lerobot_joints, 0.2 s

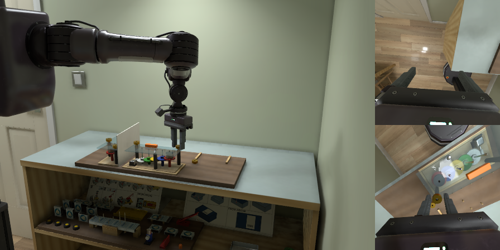R joints 84 69 -100 94 -74 -3 140, 455 -392 106, 0 1 -100, 43 90 1, 32. L joints 142 57 -147 92 -78 25 115, 481 420 290, 0 0 -100, 0 -100 0, 110. Torso joints 837. Base. Camera -648 -799 497, 92 31 -25, 32 -95 0
{"right_j1.pos": 83.8, "right_j2.pos": 68.7, "right_j3.pos": -100.1, "right_j4.pos": 93.6, "right_j5.pos": -73.9, "right_j6.pos": -3.0, "right_j7.pos": 140.3, "right_grip.pos": 29, "left_j1.pos": 141.8, "left_j2.pos": 56.5, "left_j3.pos": -147.5, "left_j4.pos": 92.5, "left_j5.pos": -77.9, "left_j6.pos": 25.1, "left_j7.pos": 115.0, "left_grip.pos": 100, "t1.pos": 836.7, "forward.pos": 0.0, "left.pos": 0.0, "turn_left.pos": 0.0}

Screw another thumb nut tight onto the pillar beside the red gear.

{"right_j1.pos": 84.4, "right_j2.pos": 68.5, "right_j3.pos": -100.8, "right_j4.pos": 93.4, "right_j5.pos": -74.0, "right_j6.pos": -2.7, "right_j7.pos": 114.9, "right_grip.pos": 29, "left_j1.pos": 141.8, "left_j2.pos": 56.5, "left_j3.pos": -147.5, "left_j4.pos": 92.5, "left_j5.pos": -77.9, "left_j6.pos": 25.1, "left_j7.pos": 115.0, "left_grip.pos": 100, "t1.pos": 836.7, "forward.pos": 0.0, "left.pos": -0.1, "turn_left.pos": 0.0}
